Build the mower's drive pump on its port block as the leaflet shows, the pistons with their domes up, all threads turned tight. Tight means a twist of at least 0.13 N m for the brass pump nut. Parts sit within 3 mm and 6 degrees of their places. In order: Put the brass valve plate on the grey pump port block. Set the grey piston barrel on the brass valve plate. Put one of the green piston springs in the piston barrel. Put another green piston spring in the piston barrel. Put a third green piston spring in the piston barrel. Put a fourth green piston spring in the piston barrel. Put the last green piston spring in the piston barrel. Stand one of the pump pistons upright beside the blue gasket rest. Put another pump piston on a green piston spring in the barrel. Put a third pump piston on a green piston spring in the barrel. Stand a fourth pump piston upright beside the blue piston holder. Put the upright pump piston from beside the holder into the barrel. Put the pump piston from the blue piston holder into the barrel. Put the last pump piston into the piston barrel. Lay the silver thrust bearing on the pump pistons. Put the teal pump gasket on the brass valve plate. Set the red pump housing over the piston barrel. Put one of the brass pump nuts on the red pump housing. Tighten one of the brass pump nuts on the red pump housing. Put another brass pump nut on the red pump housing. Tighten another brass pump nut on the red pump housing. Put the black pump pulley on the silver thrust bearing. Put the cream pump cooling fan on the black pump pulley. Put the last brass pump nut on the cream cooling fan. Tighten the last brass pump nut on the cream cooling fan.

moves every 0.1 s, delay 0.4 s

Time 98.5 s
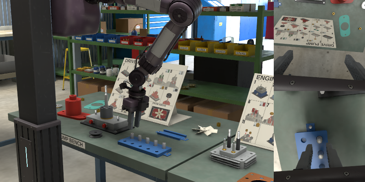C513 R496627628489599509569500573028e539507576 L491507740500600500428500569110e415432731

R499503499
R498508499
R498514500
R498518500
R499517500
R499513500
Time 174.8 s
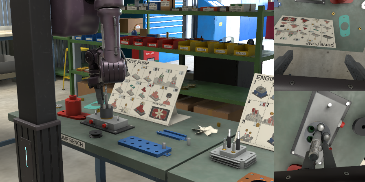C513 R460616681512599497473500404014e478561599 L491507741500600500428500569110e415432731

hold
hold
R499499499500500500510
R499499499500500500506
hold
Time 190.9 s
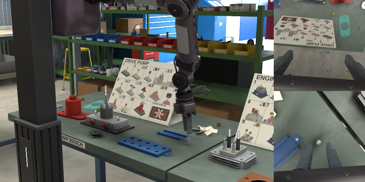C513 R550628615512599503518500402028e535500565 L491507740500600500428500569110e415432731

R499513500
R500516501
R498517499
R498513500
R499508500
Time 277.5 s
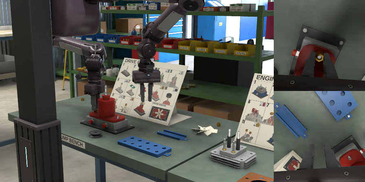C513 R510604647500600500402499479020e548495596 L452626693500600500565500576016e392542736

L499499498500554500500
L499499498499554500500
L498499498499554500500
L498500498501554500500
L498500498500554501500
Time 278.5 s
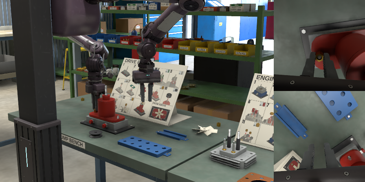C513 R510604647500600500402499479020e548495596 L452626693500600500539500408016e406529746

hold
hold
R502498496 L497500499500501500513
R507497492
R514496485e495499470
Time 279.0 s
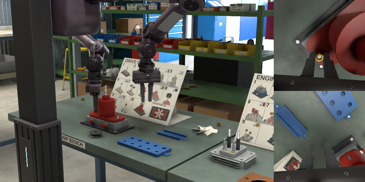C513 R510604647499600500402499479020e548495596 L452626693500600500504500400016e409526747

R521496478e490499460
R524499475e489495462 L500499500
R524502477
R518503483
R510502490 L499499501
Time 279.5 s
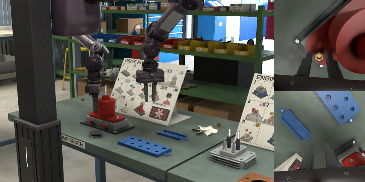C513 R516603641499600500402499479020e545494584 L451626693500600500503500400029e409527747

R504501496 L498495501
R500500499 L497490503500499500500
L495486512500493500500
L493486522500487500505
L489491534500480500500e473485513
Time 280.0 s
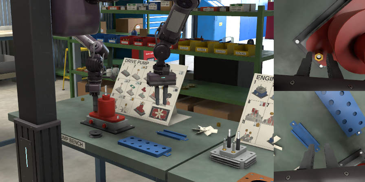C513 R525604633499600500402499478020e541493573 L452625693500600500503500400029e409526747

L485497544500475500500e466484512
L485500548500473500500e463484510
L485501548500473500500
L484502548500472500500
L485502548500472499500
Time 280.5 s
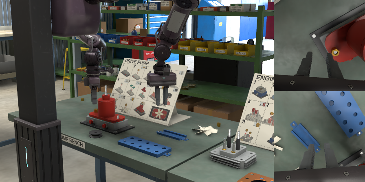C513 R525604633499600500402499479020e541493573 L448620708499600500531500405029e397519753

L484502548501472500500
L485502549501472500500
L485503548500473500500
L485503548500473500500
L485503547500472500500
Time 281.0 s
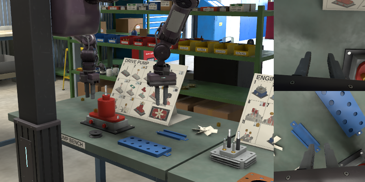C513 R525604633499600500402499479020e541493573 L440621735500600500575500434034e379513754

L485504547501472500500
L485505547501473500500
L485506547500473500500
L486507547500472500500
L486507547501472500500e513504502
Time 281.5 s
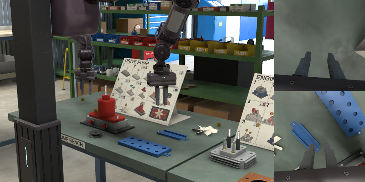C513 R525604633500600500402499479020e541493573 L433623762500600500598500482034e372510753

L487507544501474500500
L487507541501476500500
L491506529500482500500
L494503517500489500500
L497501507501495500500
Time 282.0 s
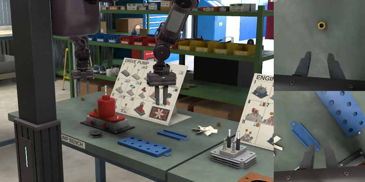C513 R525604633500600500402500479020e541493573 L425627788500600500594500534034e377513754

hold
hold
hold
hold
hold
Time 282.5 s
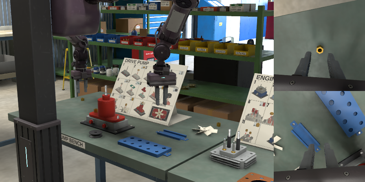C513 R525604633500600500402500479020e540493573 L423630797500600500586500551034e382515754

hold
R500500500 L501499498
hold
L500499499
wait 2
L499502499
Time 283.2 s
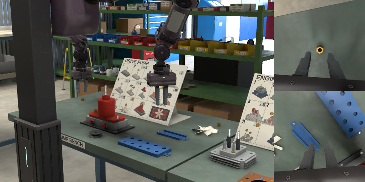C513 R525604633500600500402499479020e541493573 L423630797500600500586500551034e382515754

L499507499
L499513499
L499516500
L500515500
L500512499
L499508499
L499503499
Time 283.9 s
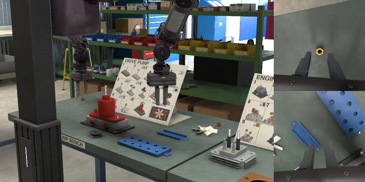C513 R525604633500600500402500479020e541493573 L423634797500600500586500551034e386519753

L499500499
hold
L499499499500500500478
hold
hold
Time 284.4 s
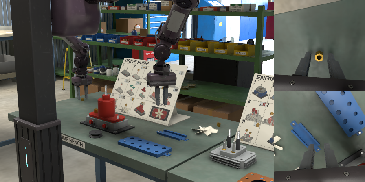C513 R525604633500600500402500479020e541493573 L423639798500600500586500551034e389521751

hold
hold
hold
hold
hold
L500495498
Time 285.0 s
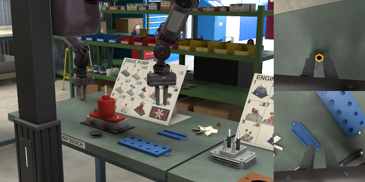C513 R525604633500600500402500479020e541493573 L423639798500600500586500551017e389521751

L500491496
L501487487500497500500
L503484476500495500500
L508485464500493500500
L513488456500491500500
L518490454500490500500
L522490455500490500500
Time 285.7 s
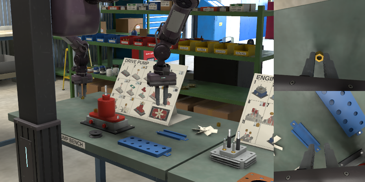C513 R525604633500600500402499479020e541493573 L424634792500600500584500554017e381518752

L524492455499491500500e503502500
L526492456499491500500
L526492457500490500500
L526492457500490500500
L527493457500490500500
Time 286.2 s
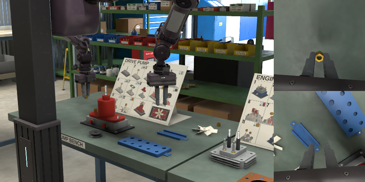C513 R525604633500600500402499479020e541493573 L434629768500600500573500569017e375517751

L528494457500490500500
L528493457500490500500
L528493458500490500500
L528494457500490500500e531513494
L527494457500490500500
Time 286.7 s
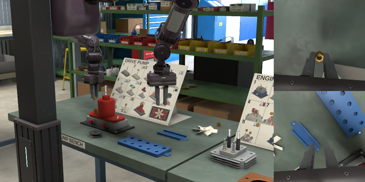C513 R525604633500600500402500479020e541493573 L449625744500600500558500581017e382523750

L527494458500491500500
L527495457499491500500
L527494457499490500500e541505490
L527494457500490500500e548494493
L526495458500490500500e550489491
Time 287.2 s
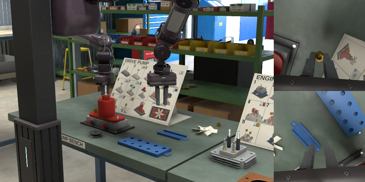C513 R525604633500600500402499479020e541493574 L464622721500600500542500591017e398531746

L525495457500490500500e548490486
L523495456500490500500e546492481
L520496454500490500500e542494477
L514498454500490500500e537494475
L508500454500490499500e529499474
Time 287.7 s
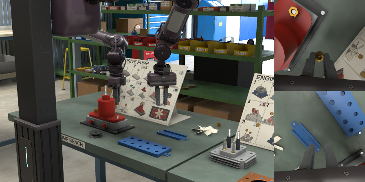C513 R525605633499600500402499479020e541493573 L479619697500600500524500597017e422529739

L496502460500491499500e516505479
L484504469500491500500e509503487
L480505481499493500500e503501496
L484504491499496499500
L491502498
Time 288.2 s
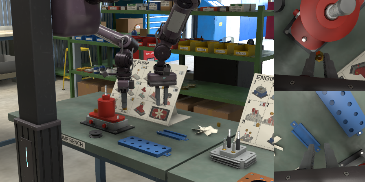C513 R525605633499600500402499479020e541493574 L485619672500600500506500600017e440528726

R499499500 L496500500500500500500
L499499500
hold
hold
L498501500
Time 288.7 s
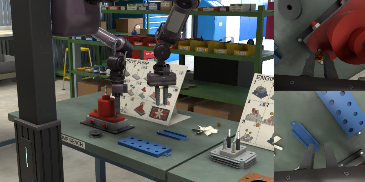C513 R525604633500600500402499479020e541493574 L479621667500600500499500600017e439529726

L498502500
L498504500
L499505500
L499505500
L499505499
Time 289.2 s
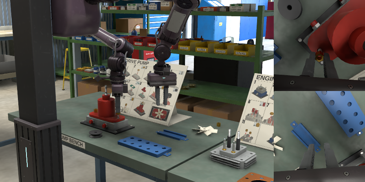C513 R525604633499600500402499479020e541493574 L479622667500600500499500600017e439529725

L498505500501500500500
L499505500
L499504500500500500500
hold
hold
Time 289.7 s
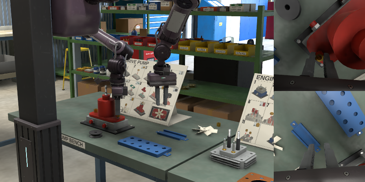C513 R525604633499600500402499479020e541493574 L479625667500600500499500600017e439531724

L500502499500516500500
L500502499499533500500
L500502499499544500500e513485500
L500502499499551499500
L499502498500555499500
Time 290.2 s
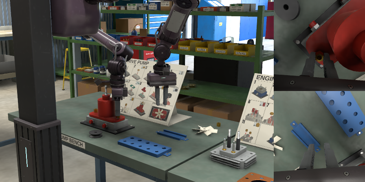C513 R525604633500600500402499479020e541493574 L479625667499600501509499600017e440530724

L499502498500555500500e517479495
L499502498499554500500
L499502498499555500500e508490497
L499502498499555500500e502499498
L499502498499555500500e500501499
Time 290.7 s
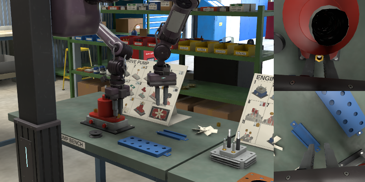C513 R525604633499600500402499479020e541493574 L479625668499600501586500552017e448520723

L499501498499555500500e499503499
L499501498499555500500e500502499
L499501498499554500500e501500499
L499501498499555500500e500500499
L498501498499555500500e498503500
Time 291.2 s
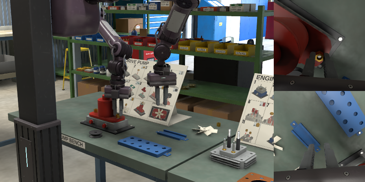C513 R525604633500600500402499479020e541493574 L479626668499600501588501453017e449518723

L498501499499555500500e498503500
L498501499499555500500e501500499
L498501499499555500500e502498499
L498501499499555500500e501500499
L498501499499555500500e499503499
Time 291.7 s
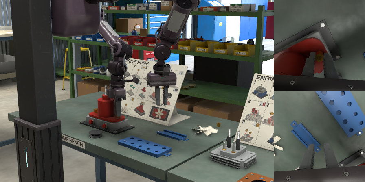C513 R525604633499600500402499479020e541493574 L479626667500600501505501400017e449518723

L498501499499555500500e499503499
L499501499499555501500e501501498
L499501499500555501500e500502498
L499501499500553500500e500502499
L499501499499548500500
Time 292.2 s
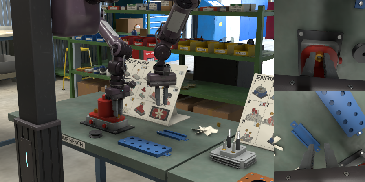C513 R525604633499600500402499479020e541493574 L479626667500600501417500444017e449517723

L499501499499539500510
L499501499500523500500
L499501499500508500500
hold
hold
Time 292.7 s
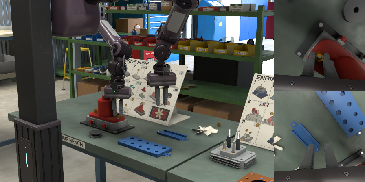C513 R525604633500600500402499479020e541493574 L479626667500600500405500532017e451515722

hold
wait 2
L499498500500498500500
L499497500500485500500
L499498500500470500500
L498500500500459499500
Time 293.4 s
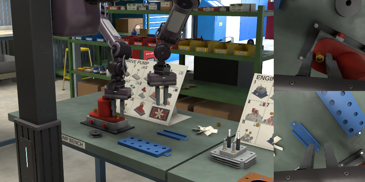C513 R525604633500600500402499479020e541493574 L479626667500600500408499538027e452514721

L498500500500452499500
L498499500500449500500
L499500501500449500500e484521501
L499500500501449500500
L499500500501449500500
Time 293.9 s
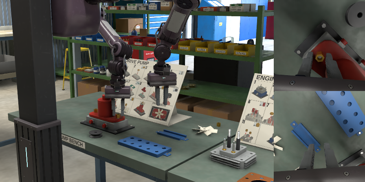C513 R525604633499600500402499479020e541493574 L479626667500600500401500490027e447520724

L499500500500449500500
L499500500500449500500
L498499500501449500500
L498499500501449499500
L499500500500449499500
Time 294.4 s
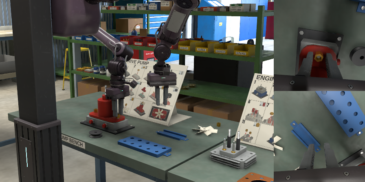C513 R525604633499600500402499479020e541493574 L479626667499600500453500412027e439531724

L499500499500449500500
L499500500500449500500
L498500500501449500500
L498499500501449500500
L499499499500449500500e494508494
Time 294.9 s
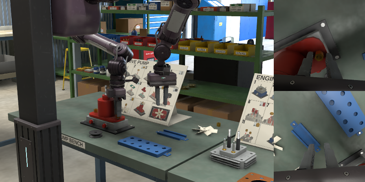C513 R525604633499600500402499479020e541493574 L479626667500600500547500412027e431539722

L499500500500449500500e498504496
L499500500501449500500e500502497
L499499500501449500500
L499499500500449500500
L498500500500449500500
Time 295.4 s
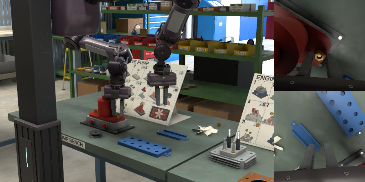C513 R525604633499600500402499479020e541493574 L479626667500600500599500489027e426545718

L498500500500449500500
L498500500500448500500
L499500500501450500500
L499499500501456500500
L499499499500464500500
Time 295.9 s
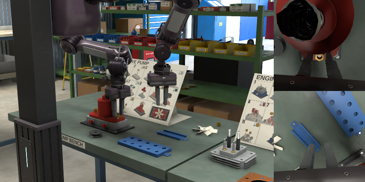C513 R525604633499600500402499479020e541493574 L479626667500600500565500576027e421550713

L499499500500479500500
L499500500500493500500
L499500500500499499500
hold
L498499499
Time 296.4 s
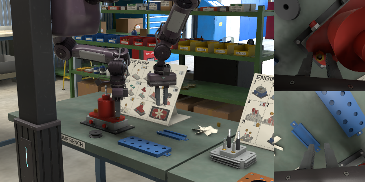C513 R525604633499600500402499479020e541493574 L479626667499600500490500599027e416555707

L498499499500500500474
hold
hold
hold
hold
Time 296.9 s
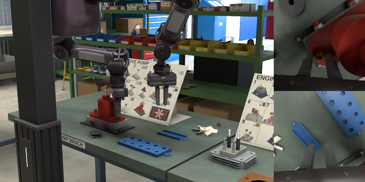C513 R525604633499600500402499479020e541493574 L479626667500600500487500599027e415555707

hold
L499499499500503500500
L499499499500515500500
L499499499500529500500
L499499499500541500500
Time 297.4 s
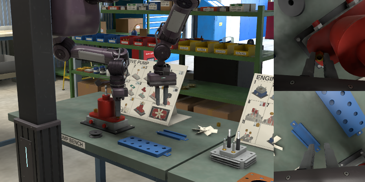C513 R525604633499600500402499479020e541493574 L479626667500600500487500599016e415555707

L499499499499548500500
L499499498499551500500
L499499498500552500500e516486515
L499499498499551500500
L499499498499551500500
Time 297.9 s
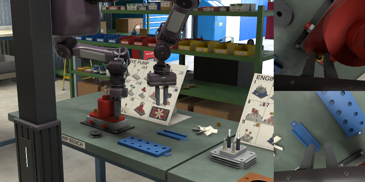C513 R525604633499600500402499479020e541493574 L479626667500600500535500594016e420551712

L499499498500551500500
L499499498499551500500
L499499498499551500500
L499499498499551500500
L499499498499551500500
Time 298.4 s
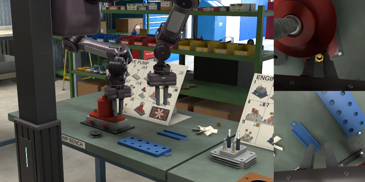C513 R525604633499600500402499479020e541493573 L479626668500600500597500524016e427544719

L499499498499550500500
L499499498499551500500
L499499498499551500500
L499499498499551500500
L499499498499551500500
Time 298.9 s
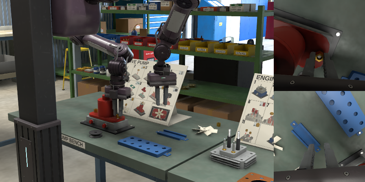C513 R525604633500600500402499479020e541493573 L479626667500600500575501434016e434537722

L499499498499550500500
L499499499499550500500
L499499499499550500500
L499499499499551500500
L499499499499551500500e517478496
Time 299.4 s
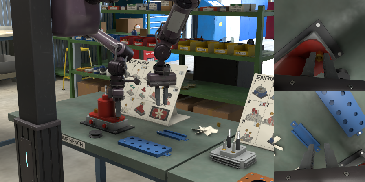C513 R525604633499600500402499479020e541493573 L479626667500600501488500401016e442528724

L499499499499549500500e512484496
L499499499500544500500e505493498
L499499499500536500510e502498499
L499499499500521500500
hold
